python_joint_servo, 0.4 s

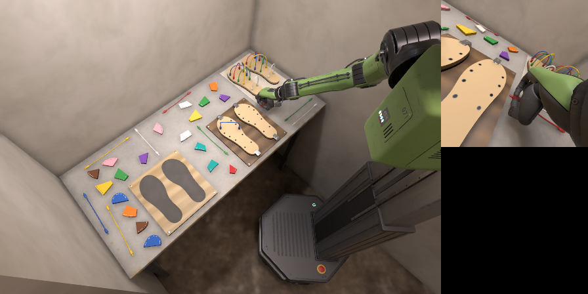R joints -20 34 72 -25 66, 320 -477 24, 9 5 -99, 71 -70 3, 0, tips 17 35 105, 19 56 107, 6 44 64, -10 41 58. Torso joints 922. Base. Camera 489 374 1105, 2 -49 -87, -100 -6 1
arm.servo_j([-0.343, 0.596, 1.265, -0.443, 1.150])
arm.gripper.move(0.000)
arm.move_thumb(0.017, 0.035, 0.105)
arm.move_index(0.019, 0.056, 0.107)
arm.move_middle(0.006, 0.044, 0.064)
arm.move_ring(-0.010, 0.041, 0.058)
torso.move(0.922)
base.move(0.000, 0.000, 0.000)

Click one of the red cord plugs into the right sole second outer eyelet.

arm.servo_j([-0.302, 0.569, 1.299, -0.565, 1.068])
arm.move_thumb(0.018, 0.037, 0.105)
arm.move_index(0.020, 0.055, 0.106)
